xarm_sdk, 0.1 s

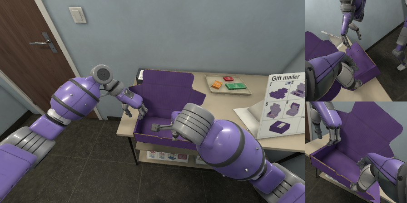R 394 -56 937, -7 1 -100, 100 -6 -7, 66, tips 14 23 123, 21 105 124, 2 102 129, -12 106 122. L 474 117 925, 0 -1 -100, 7 100 -1, 30, tips 15 -26 124, 21 -72 126, 4 -71 125, -10 -37 59. Base. Camera 149 7 1358, 70 6 -72, 9 -100 0
right.set_servo_cartesian([393.9, -56.1, 936.5, -175.8, -0.3, 86.5])
right.set_gripper_position(581)
right.move_thumb(14.4, 23.0, 123.4)
right.move_index(21.2, 104.9, 124.5)
right.move_middle(2.4, 102.4, 128.9)
right.move_ring(-12.2, 106.3, 121.9)
left.set_servo_cartesian([473.6, 116.9, 924.6, -179.5, -0.1, 175.7])
left.set_gripper_position(268)
left.move_thumb(15.0, -26.4, 124.4)
left.move_index(21.1, -71.8, 125.8)
left.move_middle(4.2, -71.3, 124.8)
left.move_ring(-9.7, -37.5, 58.8)
base.move(0.0, 0.0, 0.0)

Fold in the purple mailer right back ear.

right.set_servo_cartesian([399.0, -86.0, 935.9, -176.2, -1.5, 94.6])
right.set_gripper_position(0)
right.move_thumb(30.8, 72.9, 100.3)
right.move_index(28.5, 110.0, 121.5)
right.move_middle(5.5, 42.4, 84.9)
right.move_ring(-10.7, 40.4, 85.6)
left.set_servo_cartesian([479.3, 117.6, 923.0, -177.6, -0.1, 176.5])
left.set_gripper_position(0)
left.move_thumb(31.0, -74.9, 98.7)
left.move_index(27.8, -103.5, 123.4)
left.move_middle(5.1, -37.7, 75.3)
left.move_ring(-9.6, -37.5, 58.7)
base.move(-0.1, 0.0, 0.0)
